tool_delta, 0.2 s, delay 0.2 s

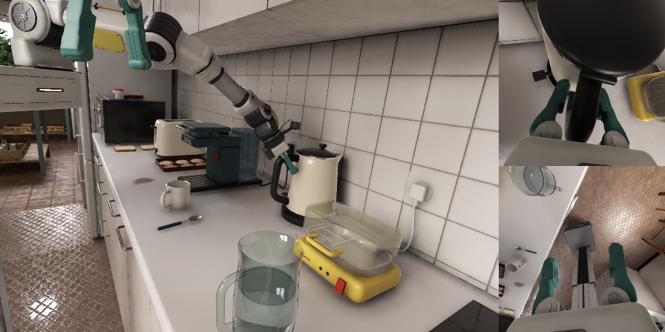R -135 -24 296, 0 100 0, -24 0 -97, 72. L 145 223 841, 61 79 7, 13 -1 -99, 34. Camera 388, 2 26 96, 100 -7 0

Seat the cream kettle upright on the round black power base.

R500500500500500500500 L499500481500500500511
